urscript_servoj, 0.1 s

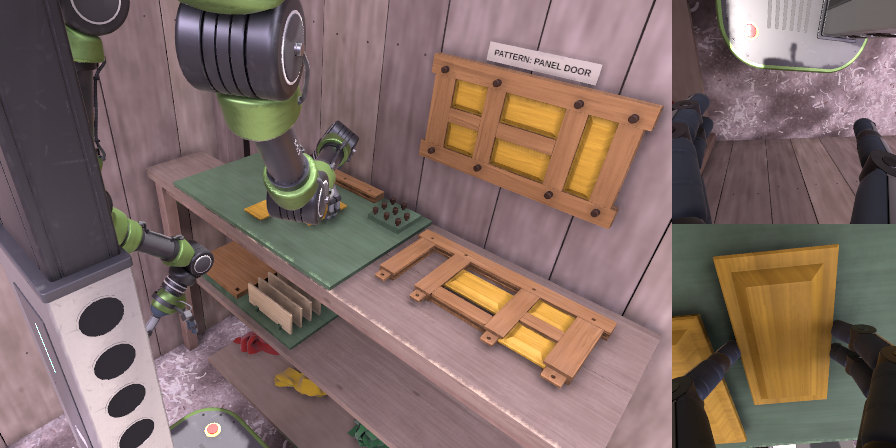R joints -30 28 64 35 -73 115, 563 120 884, 0 -2 -100, 0 -100 2, 78, tips 0 -47 145, 12 48 146, -12 48 146. L joints 0 -20 68 0 -98 0, 110 221 618, -17 0 -98, -98 0 17, 126, tips 0 75 145, 12 -74 147, -12 -74 147. Torso joints 706. Base. Camera -263 -681 1574, 63 56 -54, 69 -73 5
servoj([-0.5178, 0.4939, 1.1103, 0.6027, -1.2825, 2.0108]) # right
rq_move(97) # right
set_thumb([0.000, -0.047, 0.145]) # right
set_index([0.012, 0.048, 0.146]) # right
set_middle([-0.012, 0.048, 0.146]) # right
servoj([-0.0055, -0.3497, 1.1909, 0.0026, -1.7132, 0.0046]) # left
rq_move(0) # left
set_thumb([0.000, 0.075, 0.145]) # left
set_index([0.012, -0.074, 0.147]) # left
set_middle([-0.012, -0.074, 0.147]) # left
set_torso([0.706])
set_base([0.000, 0.000, 0.0000])

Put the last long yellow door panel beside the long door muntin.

servoj([-0.5124, 0.4762, 1.2130, 0.5865, -1.3472, 2.0708]) # right
rq_move(127) # right
set_thumb([0.000, -0.023, 0.142]) # right
set_index([0.012, 0.027, 0.144]) # right
set_middle([-0.012, 0.027, 0.144]) # right
set_base([0.000, 0.000, -0.0002])
